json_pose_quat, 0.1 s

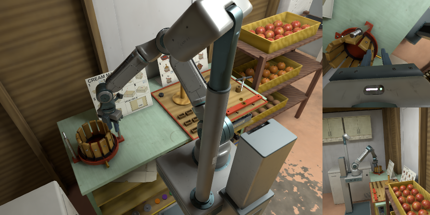R 432 311 175, 0 1 -100, -82 -58 0, 29. Base. Camera -379 450 1005, 66 -33 -67, -49 -87 -5
{"arm": {"position": [0.432, 0.311, 0.175], "rotation": [0.003, -0.888, 0.460, 0.001], "gripper": 0.029}, "base": [0.000, 0.000, 0.000]}

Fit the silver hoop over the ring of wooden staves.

{"arm": {"position": [0.428, 0.249, 0.172], "rotation": [0.003, -0.807, 0.590, 0.001], "gripper": 0.037}, "base": [0.000, 0.000, -0.001]}
